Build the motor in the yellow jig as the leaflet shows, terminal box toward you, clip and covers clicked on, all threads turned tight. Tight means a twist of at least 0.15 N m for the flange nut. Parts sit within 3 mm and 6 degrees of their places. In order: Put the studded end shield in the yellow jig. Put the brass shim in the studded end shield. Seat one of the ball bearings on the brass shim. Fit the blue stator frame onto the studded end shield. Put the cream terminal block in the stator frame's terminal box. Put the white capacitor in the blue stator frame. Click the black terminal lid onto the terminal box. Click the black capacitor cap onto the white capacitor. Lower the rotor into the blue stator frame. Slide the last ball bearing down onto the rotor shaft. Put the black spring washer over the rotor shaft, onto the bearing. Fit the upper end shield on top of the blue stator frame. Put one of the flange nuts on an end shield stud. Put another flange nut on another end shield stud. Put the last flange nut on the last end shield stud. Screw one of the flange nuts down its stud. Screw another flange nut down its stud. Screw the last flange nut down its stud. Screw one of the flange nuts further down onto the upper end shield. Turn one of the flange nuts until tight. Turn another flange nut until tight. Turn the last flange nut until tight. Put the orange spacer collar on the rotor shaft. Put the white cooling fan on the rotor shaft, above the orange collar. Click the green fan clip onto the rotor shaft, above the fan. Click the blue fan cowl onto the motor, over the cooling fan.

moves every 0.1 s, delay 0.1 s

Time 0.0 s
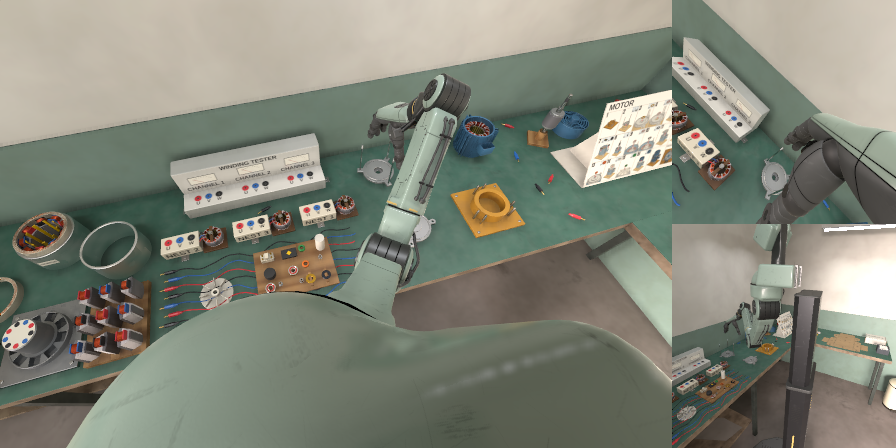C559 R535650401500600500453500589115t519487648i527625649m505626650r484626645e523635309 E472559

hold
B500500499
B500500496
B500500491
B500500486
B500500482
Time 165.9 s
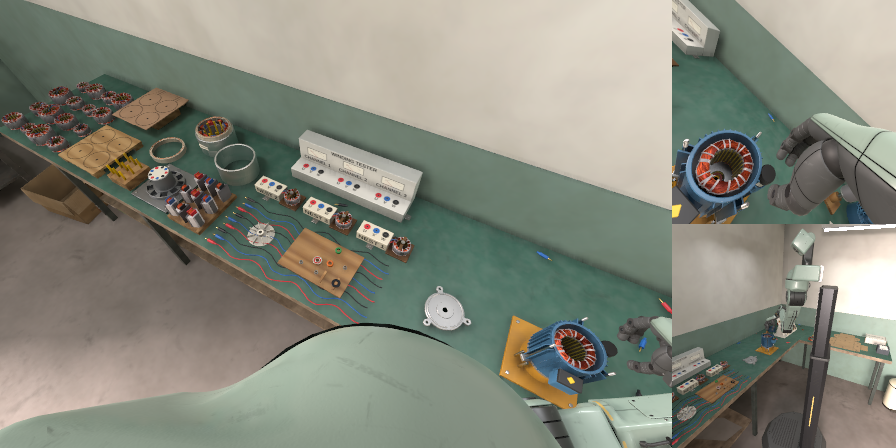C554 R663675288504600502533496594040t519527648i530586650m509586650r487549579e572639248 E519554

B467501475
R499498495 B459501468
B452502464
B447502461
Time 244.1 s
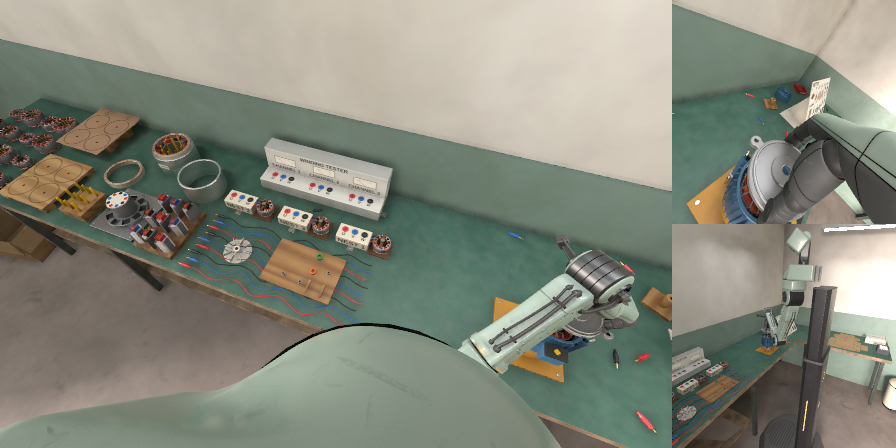C554 R640672311500600507600500494113t519494649i527626649m505627649r484619646e543655266 E519554

R499515500
R500517500
R500518499
R500516499
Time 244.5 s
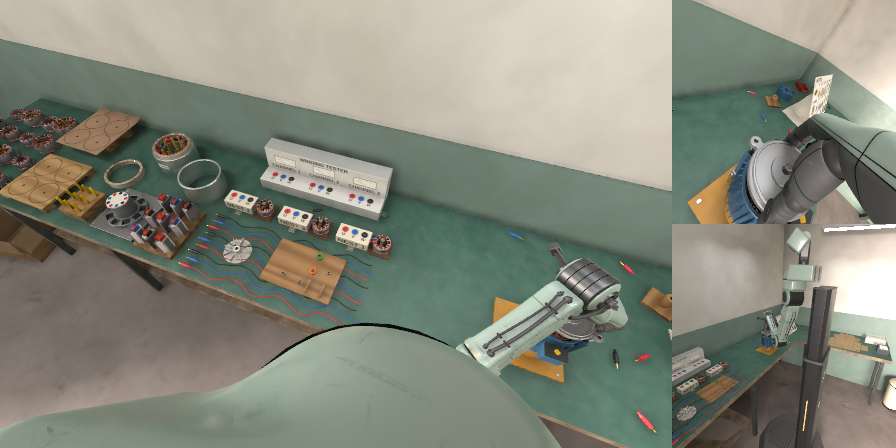C554 R640679311500600508600500494113t519494649i527626649m505627649r484619646e541656264 E519554

R499514500t501534503m500492501
R499507500
hold
hold
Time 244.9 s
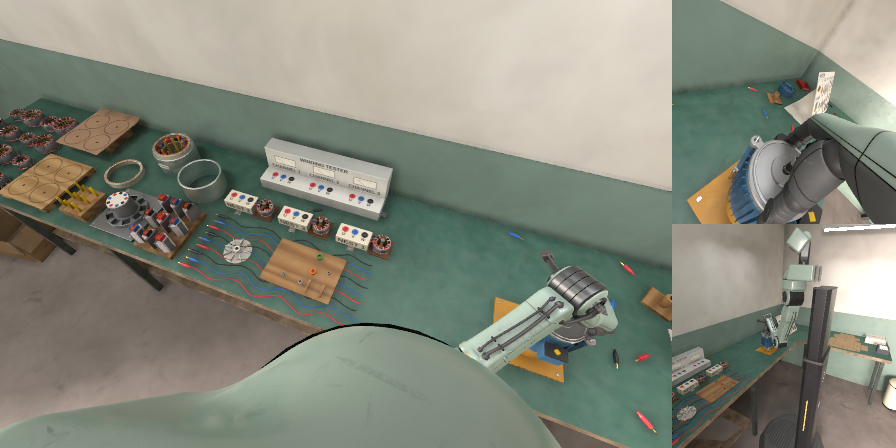C554 R640685311501600508600499494113t519494649i527626649m505627649r484619646e539657263 E519554

R500494500
R500486500
R500479500499500501500
R499478499t501534503i500484504m500490501r501495501
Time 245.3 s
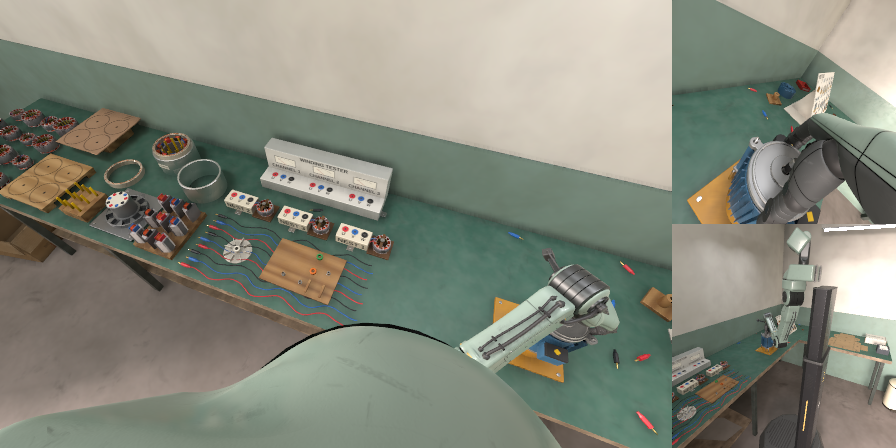C554 R640683311501600508600500494111t519495650i527624650m505627649r483619646e539657263 E519554

R502479499t501530500i500487502m500491501r500499499
R506479500t501525499i500492501m500493501r500500499
R507483500t501523498i500494500r500500499
R502491500t501509497i500495499m500496500r500497500
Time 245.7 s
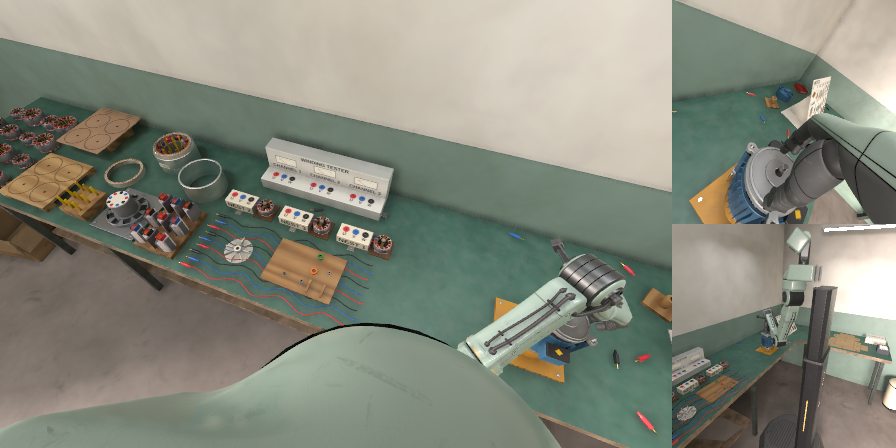C554 R640673311501600507600500494065t520524652i526603654m505614650r484615646e543655265 E519554

Rt499484498i501497496m500486500r500485500
Rt499478498i501503496m500491499r500489499
Rt499477499i501508497m500498499r500496499
Rt500484499i500511499m500507499r500506500
